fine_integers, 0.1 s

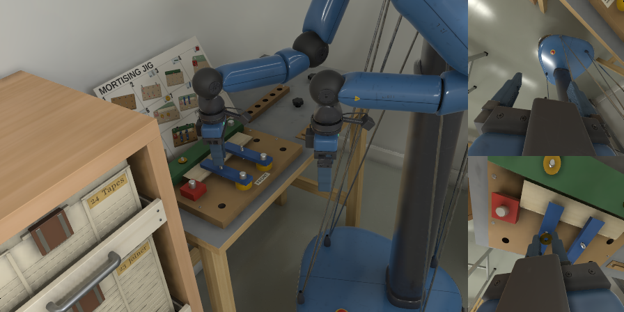R 428 134 891, 0 0 -100, 9 -100 0, 24. L 139 216 925, 0 0 -100, 0 -100 0, 94. Base. Camera 93 1064 1596, 24 -78 -58, -97 -22 -11
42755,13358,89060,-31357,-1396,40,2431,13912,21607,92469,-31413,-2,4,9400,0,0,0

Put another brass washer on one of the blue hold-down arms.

42670,13403,88834,-31360,-1408,42,1527,13919,21625,92466,-31414,0,3,9400,4,-12,0
